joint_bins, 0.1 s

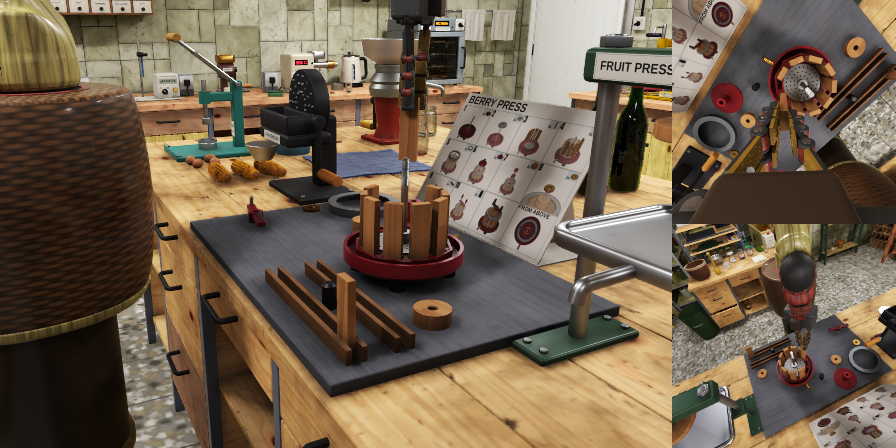R joints 27 21 27 86 0 46 28, 566 -277 1122, -1 0 -100, -83 -56 1, 11. Torso joints 404. Base. Camera -98 -1048 1234, 53 79 -31, 83 -56 0

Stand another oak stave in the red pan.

128 133 130 126 128 122 128 0 128 128 128 128
